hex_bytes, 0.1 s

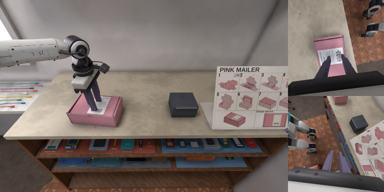R 388 308 204, -37 91 19, 46 0 89, 22. L -212 424 446, 1 100 5, -11 5 -99, 44. Base. Camera 527, 0 65 76, 100 0 0

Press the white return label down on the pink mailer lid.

800800800800800800D3C8057F984A800800800A7A800800800
